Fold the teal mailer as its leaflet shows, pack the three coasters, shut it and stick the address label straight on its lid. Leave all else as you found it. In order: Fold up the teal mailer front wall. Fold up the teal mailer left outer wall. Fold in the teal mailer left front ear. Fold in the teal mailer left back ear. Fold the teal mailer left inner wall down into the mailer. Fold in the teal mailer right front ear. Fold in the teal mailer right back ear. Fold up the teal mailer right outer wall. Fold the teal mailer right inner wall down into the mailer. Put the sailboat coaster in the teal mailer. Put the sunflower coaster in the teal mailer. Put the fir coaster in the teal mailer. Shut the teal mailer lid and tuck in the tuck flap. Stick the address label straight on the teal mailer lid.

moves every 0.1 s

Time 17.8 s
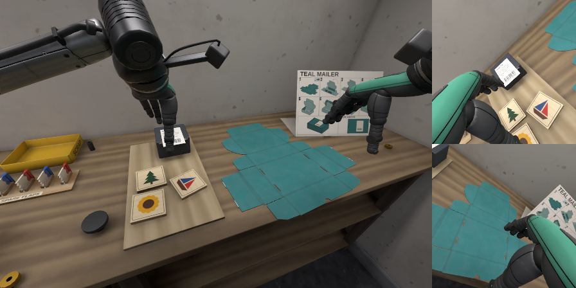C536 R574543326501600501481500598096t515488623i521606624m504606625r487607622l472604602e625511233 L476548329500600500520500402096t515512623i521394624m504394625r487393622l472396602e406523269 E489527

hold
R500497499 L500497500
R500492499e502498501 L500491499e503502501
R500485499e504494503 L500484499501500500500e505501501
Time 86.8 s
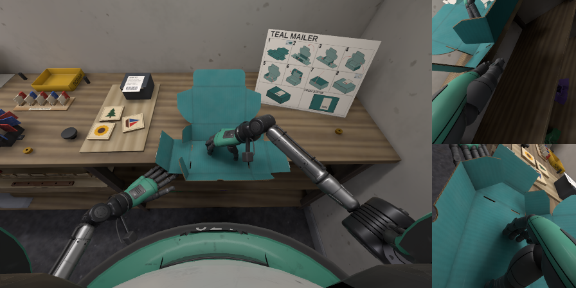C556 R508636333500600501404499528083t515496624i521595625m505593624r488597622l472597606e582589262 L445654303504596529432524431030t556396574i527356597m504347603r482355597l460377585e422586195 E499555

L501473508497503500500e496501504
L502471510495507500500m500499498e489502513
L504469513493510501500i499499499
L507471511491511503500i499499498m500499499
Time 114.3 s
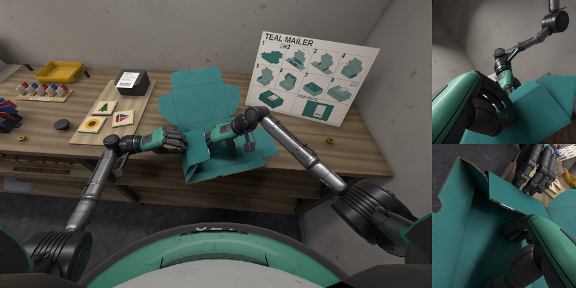C556 R505636337499600501401499511084t516496624i521595625m505594625r488597622l472597606e577587270 L470624331579560510440580493013t516467625i522440625m504438625r487438622l472436610e424594249 E499555

Rt498503500m498504501 L493507496t500501500i499503499
L492507496t499500500
R501508500499502499500t498503501m498505502 L494507499499505502500i499502500
R501507498499505499500t498504501 L496508502499508502500
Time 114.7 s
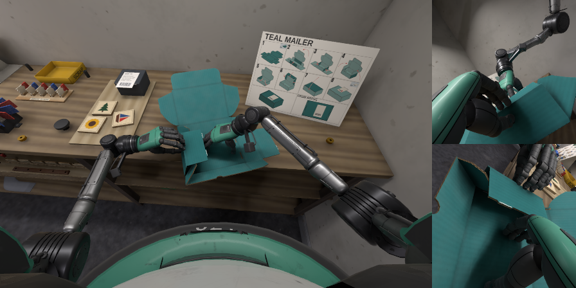C556 R505636337499600501401499512083t515496624i521595625m504594625r488597622l472597606e577587270 L468624331579560510440580494013t515468625i521440625m504439625r487438622l472436610e424594249 E499555

R502507497499508499500 L497509505499511502500
R502508497499509499500m499505501 L497508508499512502500i499501499
R502508498499508499500 L497508507499510502500
Rm499501500 L498508504m501520489
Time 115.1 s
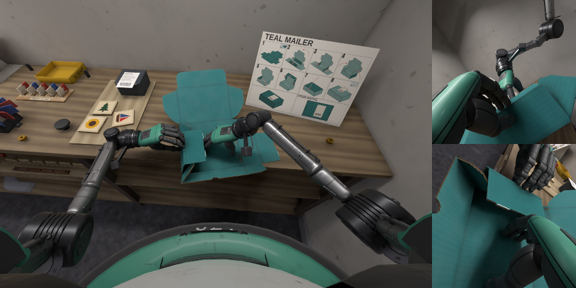C556 R505636336499600501403499522083t514499625i521595625m504599626r488597622l472597606e579588267 L468624333580560502440580500013t515468625i521440625m504439625r487438622l472436610e424591258 E499555

Rt500501500
Rm499499500 Li500500501
R502508501499500499500t501500500m500498500
Rt501499500m500497500
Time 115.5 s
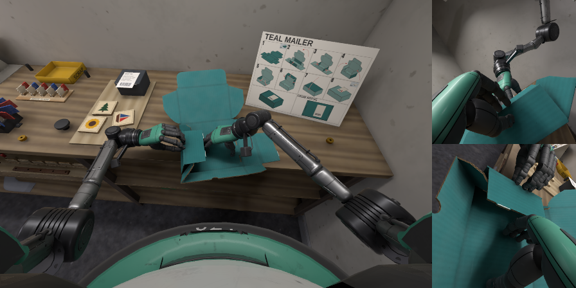C556 R505636336500600501403499522083t514500625i521595625m504600625r488597622l472597606e579588267 L468624332580560499440580502012t515468625i520440625m500441624r487439621l472436610e424591260 E499555

R502510501t501499500m500496500 L495507502499500500500i501499501m505517491
R502512501 L493507500499499496500i501499500
R503513501t501499500m500496500 L493507499499499494500
Rm499496501 L495508497499501495500m502517491
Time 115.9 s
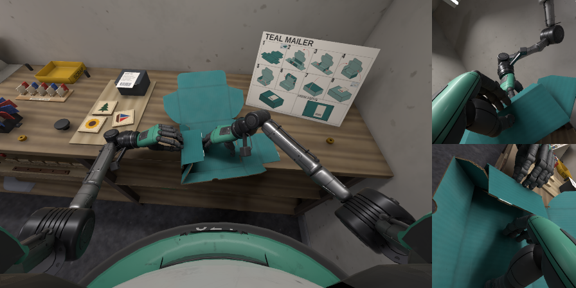C556 R505636336500600501403499522084t515497624i521595625m504598625r488597622l472597606e579588267 L466624332584554502446584501014t515468625i521439625m504440625r487438622l472436610e425591260 E499555

L497509497499503497500
Rm499496501 L499511498
hold
Rm499495501
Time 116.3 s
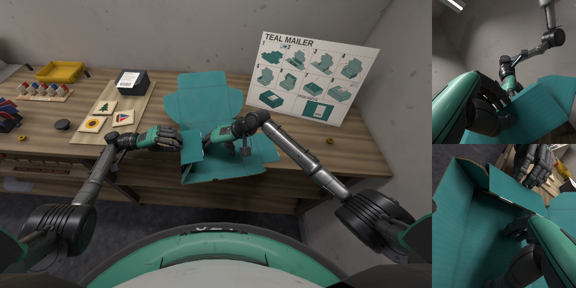C556 R505636336500600501402499522084t515497624i521595625m504597625r488597622l472597606e579588267 L466624332586551502449586502015t515468625i521437626m503438625r487438622l472436610e425590261 E499555

Rm499495502 Li499501500
hold
R504512500m499495502 Li499502500
R504508500
R505502499i500502500m499496501r500501500l500501499 Li500503500
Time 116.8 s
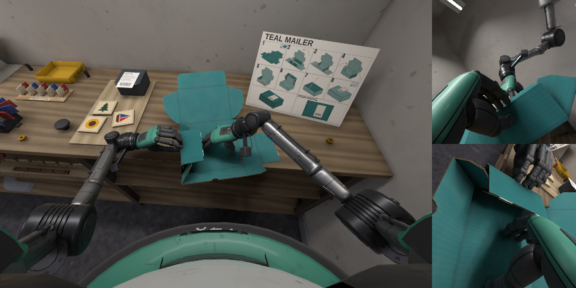C556 R505636336499600501402499522084t515498624i521595625m504598626r488597622l472597606e579588267 L466624332586551501449586502015t515468625i521437626m503438625r487438622l472436610e425590261 E499555

R507493499t500499500m499496501r500502500l500502499
R508482500 Li500504499
R507469500500498499500t500496500i500503500m500504500r500503500l499504498
R507460499500496499500m501506499 Lm502520490
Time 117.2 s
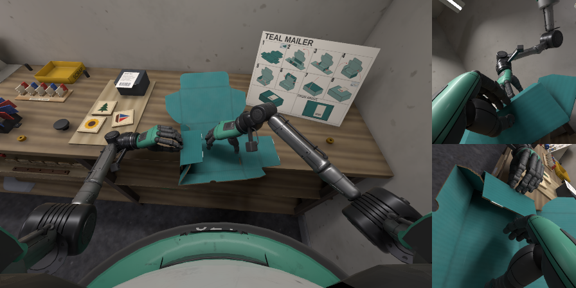C556 R508627335500600501402500521088t515495624i521599625m503596626r487599622l473597606e582587266 L466624332586551501449586502015t515468625i521437626m503438626r487438622l472436610e425590261 E499555

R504452498499494500500 L499508498499501502500i500504499
R501448497499493500500
R500462498499494500500 Li500505499
R500483499
